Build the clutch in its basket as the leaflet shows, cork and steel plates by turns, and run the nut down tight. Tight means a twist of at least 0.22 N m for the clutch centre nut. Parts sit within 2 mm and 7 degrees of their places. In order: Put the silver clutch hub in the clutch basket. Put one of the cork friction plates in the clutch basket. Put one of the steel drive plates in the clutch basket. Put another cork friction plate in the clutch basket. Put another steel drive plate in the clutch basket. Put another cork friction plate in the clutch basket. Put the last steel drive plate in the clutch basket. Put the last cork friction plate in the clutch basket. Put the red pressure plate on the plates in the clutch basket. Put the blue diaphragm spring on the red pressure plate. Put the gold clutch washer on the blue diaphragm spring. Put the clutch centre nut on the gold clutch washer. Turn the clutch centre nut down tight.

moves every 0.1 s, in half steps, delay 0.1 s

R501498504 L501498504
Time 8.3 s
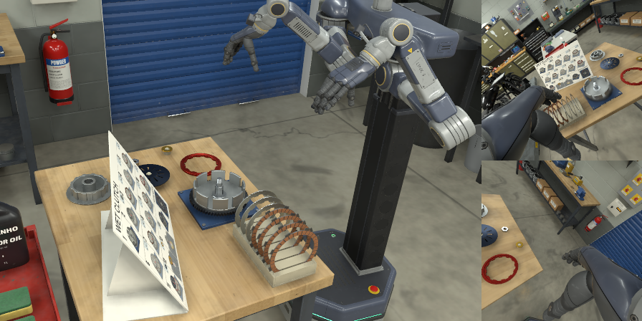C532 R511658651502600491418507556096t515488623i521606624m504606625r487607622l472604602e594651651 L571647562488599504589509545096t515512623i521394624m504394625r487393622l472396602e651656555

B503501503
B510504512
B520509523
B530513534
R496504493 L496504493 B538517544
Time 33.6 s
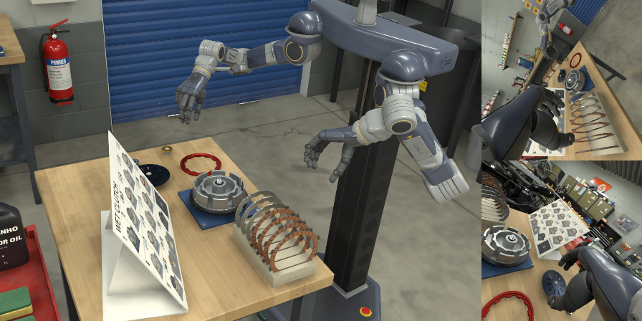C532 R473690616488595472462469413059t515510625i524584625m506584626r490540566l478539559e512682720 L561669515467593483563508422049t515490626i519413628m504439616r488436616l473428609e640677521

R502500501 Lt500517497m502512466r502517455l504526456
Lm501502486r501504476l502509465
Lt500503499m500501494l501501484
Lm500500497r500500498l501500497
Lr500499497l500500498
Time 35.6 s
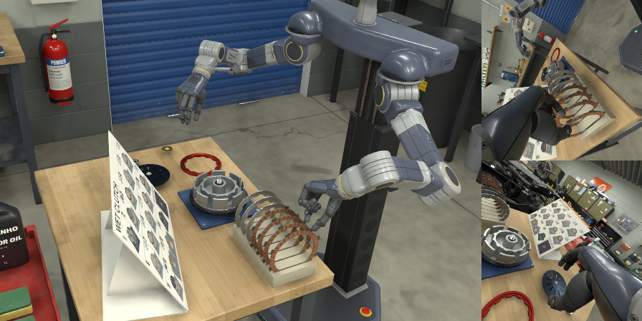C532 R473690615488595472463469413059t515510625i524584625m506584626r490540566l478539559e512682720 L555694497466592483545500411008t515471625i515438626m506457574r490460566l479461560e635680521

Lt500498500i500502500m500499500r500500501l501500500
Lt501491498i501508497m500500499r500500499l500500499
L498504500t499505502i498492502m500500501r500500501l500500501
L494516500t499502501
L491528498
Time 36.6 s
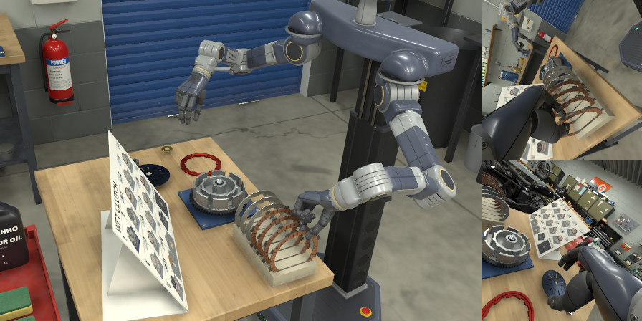C532 R473690615488595472462469413059t515510625i524584625m506584626r490540566l478539559e512682720 L552701496466592483545500411004t515467624i516440625m506457574r490460566l478461559e633682522

Lt500495500i500504500
hold
L502498501t500495500
Lt500495500i500504500
Lt500496500i500504500
Lt500495500i500505500
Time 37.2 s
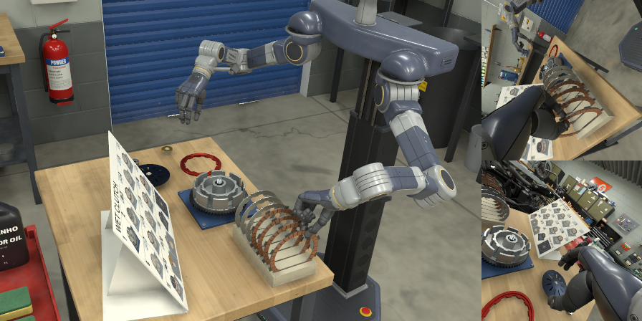C532 R473690615488595472463469413059t515510625i524584625m506584626r490540566l478539559e512682720 L552701496466592483545500411000t515462624i516444625m506457574r490460566l478461559e633682522

Lt501494498i501506498m500500499
Lt502486494i503514494m500500497r500500497l501499498
Lt503479490i504520489
Lm500500497r500500497l501500497
Lt502479491i503521490m500500497r500500497l500500498
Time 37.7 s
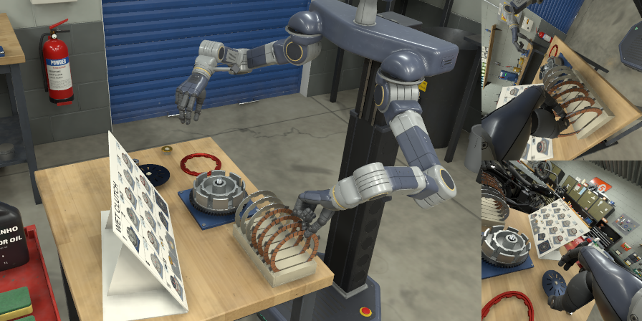C532 R473690615488595472463469413059t515510625i524584625m506584626r490540566l478539559e512682720 L552701496466592483545500411000t515459624i517446625m506456572r490460564l479460558e633682522

Lt502480492i503521491m500500497r500500497l500500498
Lm500500497r500500497l500500498
hold
Lm500500497r500499497l501499498
L500496502
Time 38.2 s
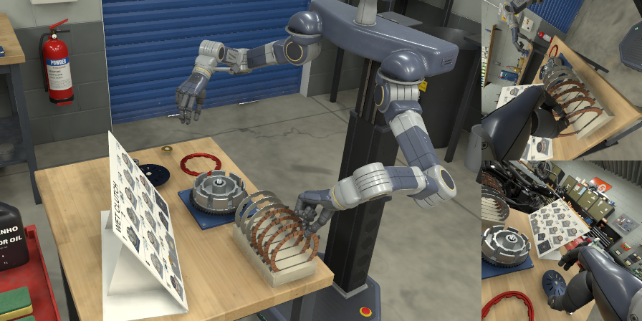C532 R473690615488595472463469413059t515510625i524584625m506584626r490540566l478539559e512682720 L552701496466592483545500411000t515459624i517446625m506456567r490460560l479460555e633682522

L500486502m500500497r500499498l500499498
L502472501e500482492
L502456501m500499498r499499498l500500498e501472487
L503446503492504502500
L504444507479512505500
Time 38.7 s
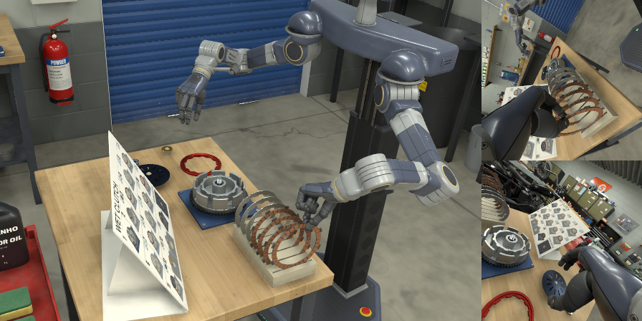C532 R473690615488595472462469413059t515510625i524584625m506584626r490540566l478539559e512682720 L552694496466592482545499411000t515459624i517447625m506456564r490459557l479459552e634679520

L506446509467520507500m500499499r500498499l500499499
L507450511458526507500
L507452513454528508500
L506456515455530509500
L500462525455528509500e516486500
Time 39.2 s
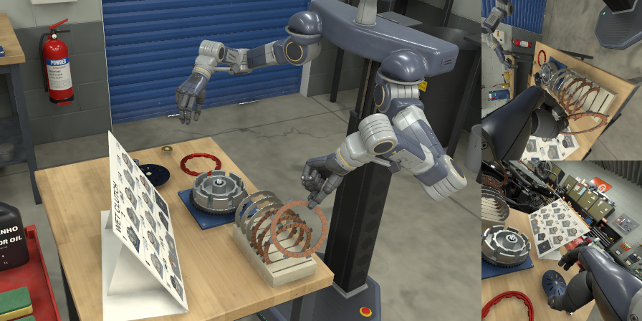C532 R473690615488595472463469413059t515510625i524584625m506584626r490540566l478539559e512682720 L553680498454579460526469409000t514459624i517447625m506455563r490457556l478458551e636673518

L487474547457528509500e513494501
L475488570456528507500e502504501
R500498502 L462500592456526507500t505480491e490510501
L453506605459526508500e477508498
L450510610461526508500e465504492
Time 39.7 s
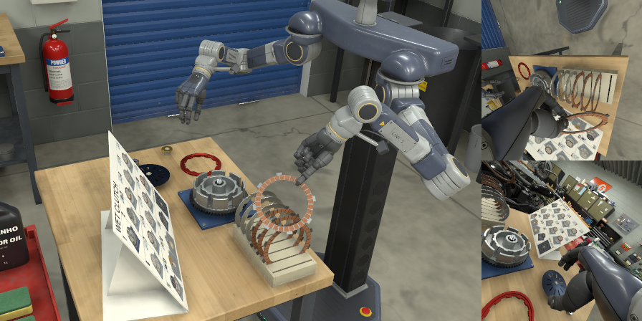C532 R473690615488595472463469413059t515510625i524584625m506584626r490540566l478539559e512682720 L546675514436555446508435425000t515459624i517447625m506455563r490457556l478458551e638672519

L452512609461526508500e452496490
L451516607461526508500e441490488
L452524603461524508500e429488489
L453534599465522507500e420494494
L454546594469522508500e413498506
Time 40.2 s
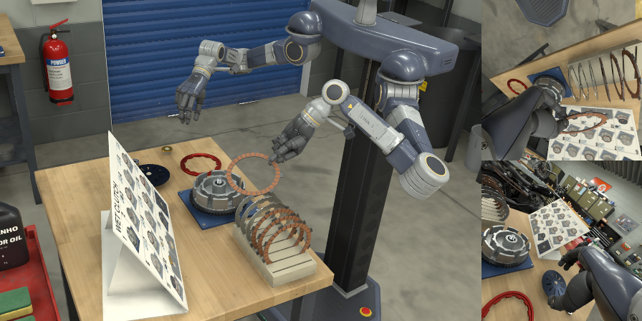C532 R473690615488595472462469413059t515510625i524584625m506584626r490540566l478539559e512682720 L531680543420529447498412453000t515459624i517447625m506455563r490457556l478458551e624671516

L454558588471520507500
L455568584472518505500
L457572581472516505500
L461572574476514504500
L471572557486510503500
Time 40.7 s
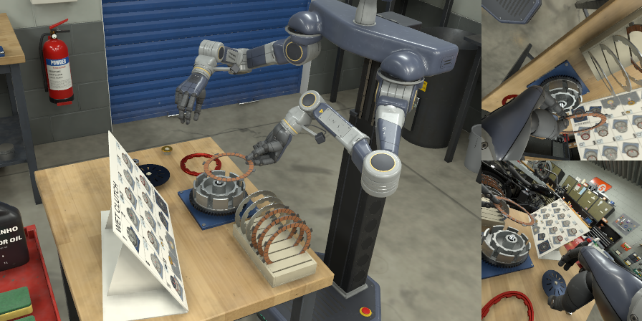C532 R473690616488595472462469413059t515510625i524584625m506584626r490540566l478539559e512682720 L518696567411511456498402479000t515459624i517447625m506455563r490457556l478458551e599673520

L481564538494504501500
L491546521
L497528511
hold
Lt506480492
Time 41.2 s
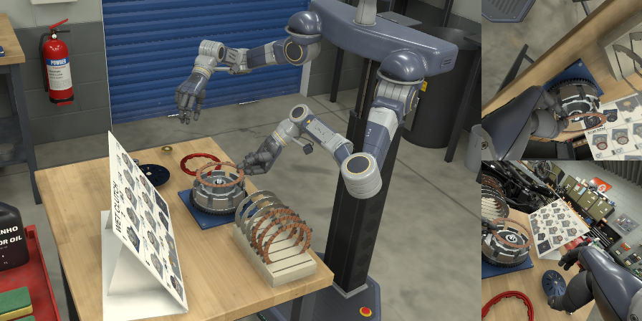C532 R473690616488595472463469413059t515510625i524584625m506584626r490540566l478539559e512682720 L513709575410508458498401484000t515459624i517447625m506455563r490457556l478458551e589679527

hold
hold
hold
hold
hold
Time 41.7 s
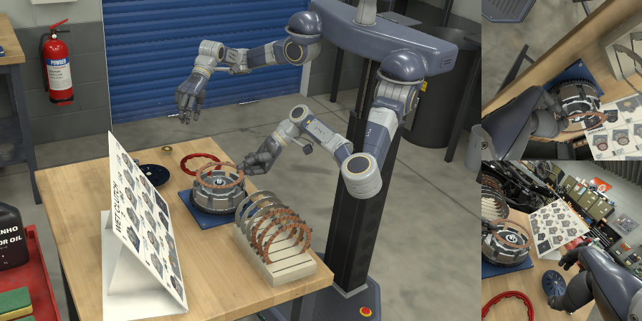C532 R473690616488595472462469413059t515510625i524584625m506584626r490540566l478539559e512682720 L513709575410509458498401484000t515459624i517447625m506455563r490457556l478458551e589679527

L501500498
hold
hold
L504498501
hold
L502508501504500499500
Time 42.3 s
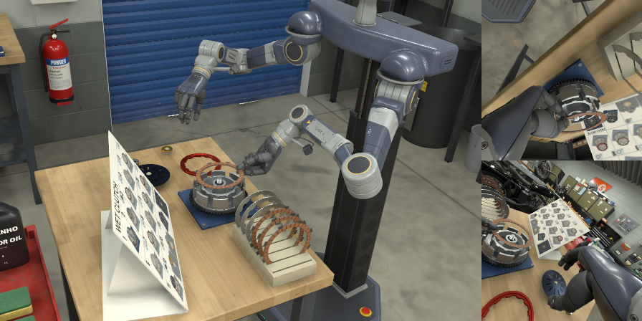C532 R473690616488595472462469413059t515510625i524584625m506584626r490540566l478539559e512682720 L513709575410509458498401484000t515459624i517447625m506455563r490457556l478458551e589679527

L503518503508500498500
L503520503506502499500
L502514501
L502508500502500500500
hold
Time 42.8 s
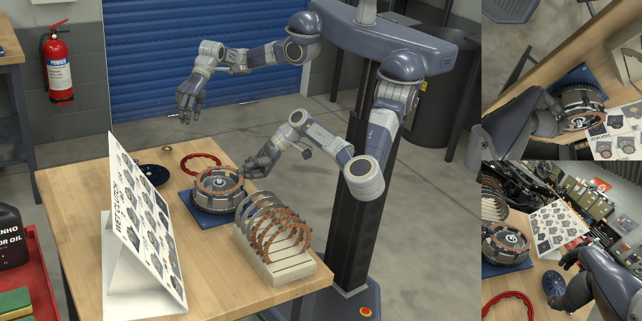C532 R473690616488595472462469413059t515510625i524584625m506584626r490540566l478539559e512682720 L513713575409511459497402480000t515459624i517447625m506455563r490457556l478458551e591681527

hold
L502506500500500498500
L504514501
L502516501
L502514500499500502500
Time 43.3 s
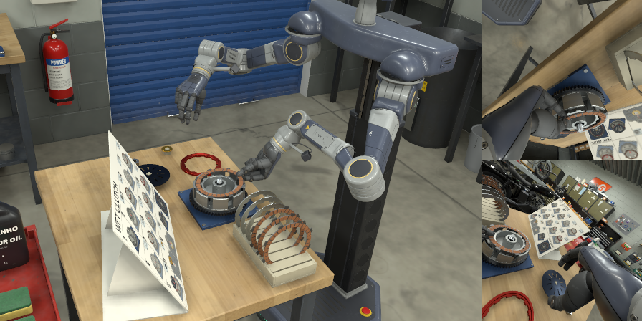C532 R473690616488595472462469413059t515510625i524584625m506584626r490540566l478539559e512682720 L513716575410513459495402480000t515459624i517447625m506455563r490457556l478458551e591682527

L502516500
L502518500
L502520500
L502522500
L502514500
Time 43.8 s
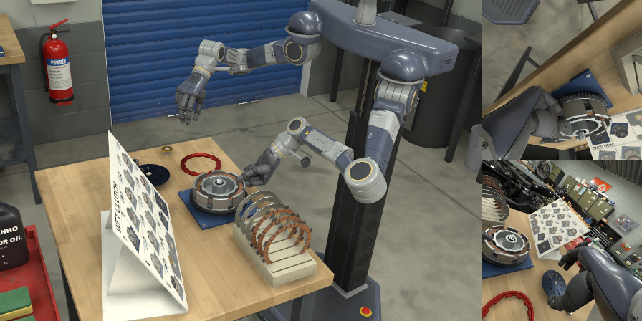C532 R473690616488595472463469413059t515510625i524584625m506584626r490540566l478539559e512682720 L513721575410512459496402480000t516459624i517447625m506455563r490457556l478458551e592684527

hold
L501504498500500500500
Lt507478490i503518491
L501502498
Lt505483493i502514494
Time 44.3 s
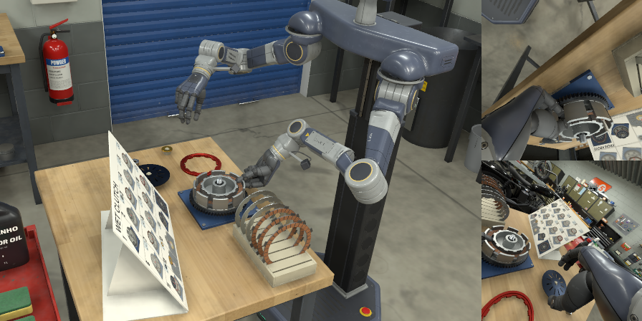C532 R473690616488595472463469413059t515510625i524584625m506584626r490540566l478539559e512682720 L513721575409511459497402481000t515461625i517448625m506455563r490457556l478458551e593684528

L501500498t502494499i501504499
L504498499t500501500i500498500
L516496506t500502500i500497500
L530490513502498500500t501500500i501500500
L543468514510496499500t501501500i501500500
L548440508518490499500t501505500i500496500m500500501
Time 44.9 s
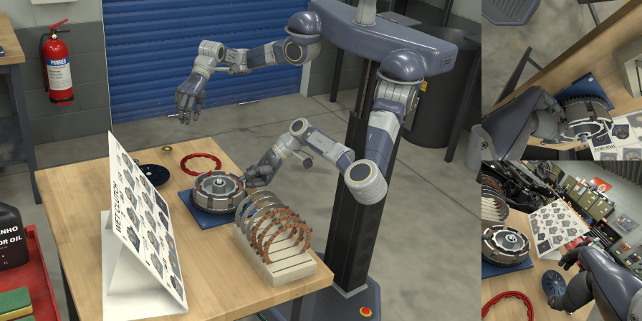C532 R473690615488595472462469413059t515510625i524584625m506584626r490540566l478539559e512682720 L516721576410512459497402480000t515463625i517446625m506455563r490457556l478458551e593685528

L548420496529484499500t500506500i499494500m500499503r500501502l500501501
L546414484537480499500t500504500m500502507r500502506l501502505
L538420463543476499500i499496501m500502508r500502504l500502504
L534432448547474498500i499498500r500502507l501501506
L530438441547474498500m500499503
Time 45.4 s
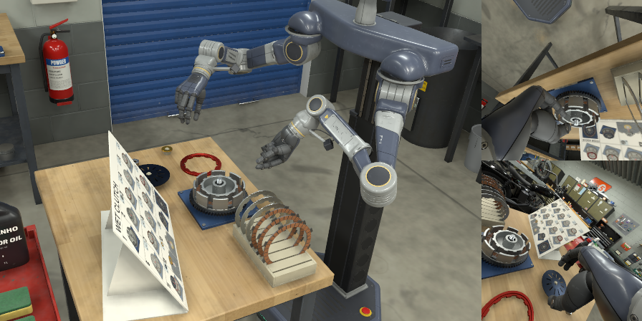C532 R473690616488595472462469413059t515510625i524584625m506584626r490540566l478539559e512682720 L528702573417526451500412452005t515468625i516440625m507456569r490459560l479460554e602685524

L528444441548474500500m500500502r500501505l501500504
L527454444549474500500m500500502r500500502l500500502
L524464448549474498500
L521478453547474498500m500500501
L518490458547474498500
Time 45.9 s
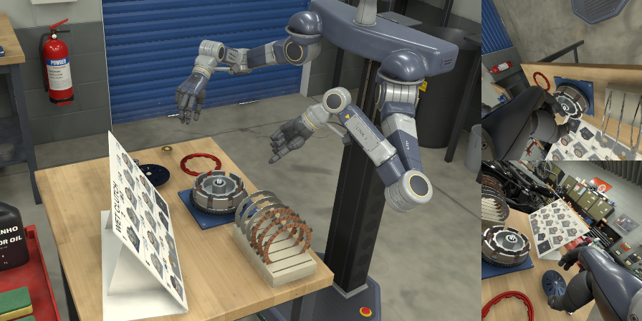C532 R473690616488595472463469413059t515510625i524584625m506584626r490540566l478539559e512682720 L536689558430551450515442420005t515468625i516439625m507456573r490460566l479461559e621689524

L515502461549474498500
L514512465549474498500
L514518467549474498500
L510520468547474498500
L501526471535480499500
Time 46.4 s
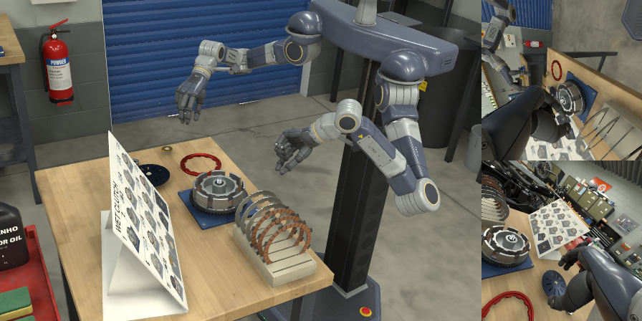C532 R473690615488595472463469413059t515510625i524584625m506584626r490540566l478539559e512682720 L540691548442573464536483408005t515468625i516439625m507456574r490460566l479461559e631699533

L492532477522488498500t500498499
L488528486510494499500t500499499i500501500
L490518492t500499500
L496508499
L500502502
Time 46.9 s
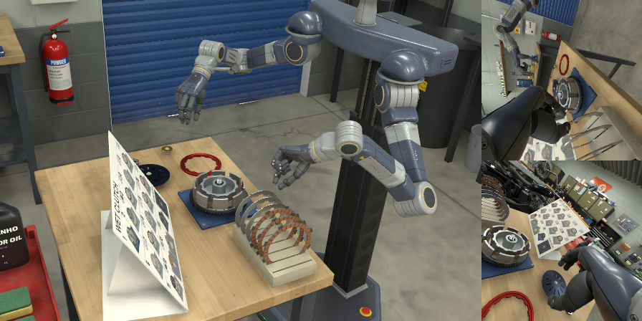C532 R473690615488595472462469413059t515510625i524584625m506584626r490540566l478539559e512682720 L538698543446579473545500411004t515467624i516439625m507456574r490460566l479461559e633705539

L502500501
hold
L500500500
L493510498
L488522493
L485526491
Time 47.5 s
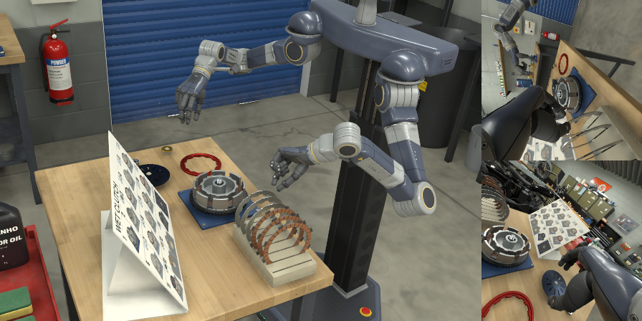C532 R473690615488595472463469413059t515510625i524584625m506584626r490540566l478539559e512682720 L537700542446579472545500411004t515467625i516440625m507456574r490460566l479461559e632706539

L486522493
L491514496
hold
hold
Lt499495500i500503500
